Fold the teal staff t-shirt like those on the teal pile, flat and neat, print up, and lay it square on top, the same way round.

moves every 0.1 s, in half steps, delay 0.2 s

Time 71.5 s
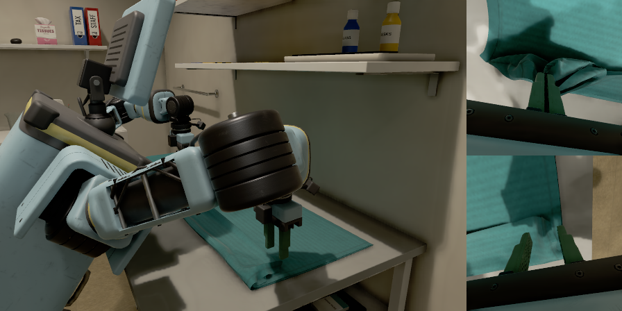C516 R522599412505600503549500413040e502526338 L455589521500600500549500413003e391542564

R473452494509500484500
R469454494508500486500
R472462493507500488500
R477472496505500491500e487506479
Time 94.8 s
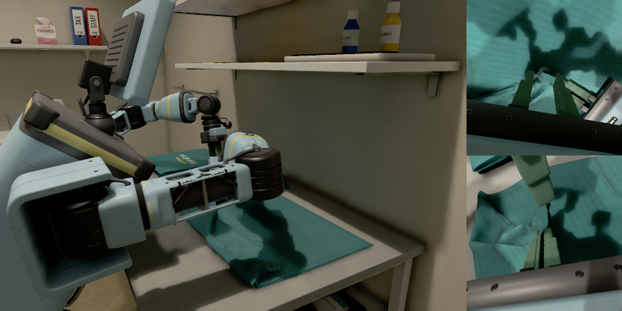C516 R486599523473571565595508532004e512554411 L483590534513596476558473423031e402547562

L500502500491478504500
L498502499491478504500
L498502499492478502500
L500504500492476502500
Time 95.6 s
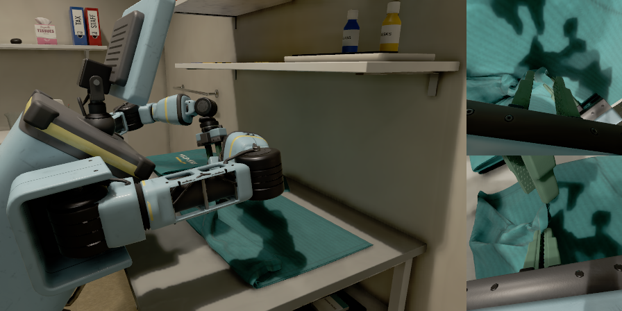C516 R486599523473571565595508532004e512554411 L483591534517593469581468450031e399548563

L501508498492478502500
L501508498492478502500
L503510499491478504500
L505520496491480504500
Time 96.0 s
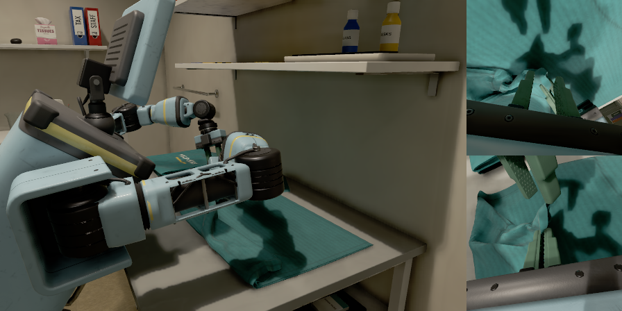C516 R486599523473571564595508532004e512554411 L483593534521591465588467467031e396550564

L508528491494484503500
L506528490496488502500e504506500
L506522490496492502500e503500499
L503512495
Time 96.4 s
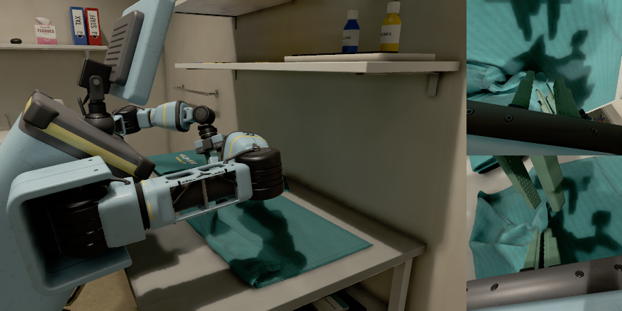C516 R486599523473571564595508532004e512554411 L484597532523590463593468481031e396552564

hold
hold
hold
L500500500500500500495
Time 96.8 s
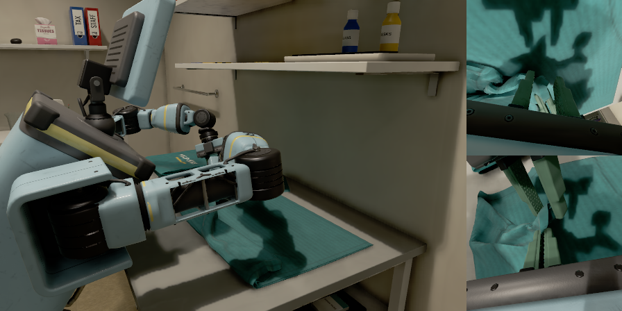C516 R486599523473571564595508532004e512554411 L485600531523590463594469484031e396552564

hold
L500500500500500500495
L500500500500500500495
hold
L500500500500500500495
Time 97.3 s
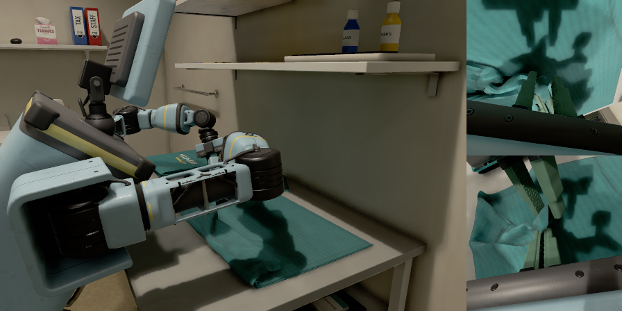C516 R486599523473571564595508532004e512554411 L485600531523590463594469484021e396552564

hold
L500500500500500500495
hold
L500500500500500500497
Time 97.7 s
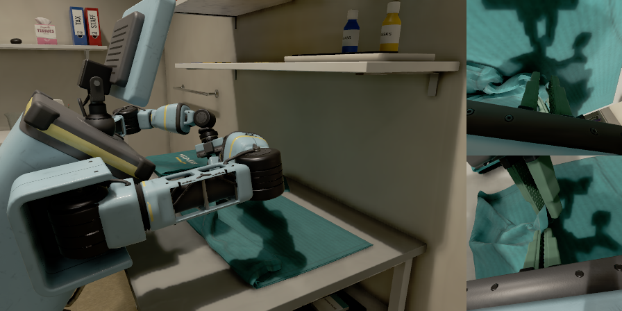C516 R486599523473571564595508532004e512554411 L485600531523590463594469484011e396552564

hold
L500500500500500500497
hold
hold
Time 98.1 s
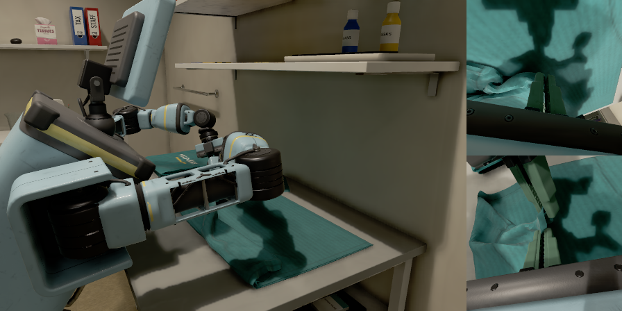C516 R486599523473571564595508532004e512554411 L485600531523590463594469484003e396552564

hold
hold
R500500500500500500531 L500500500500500500505
hold
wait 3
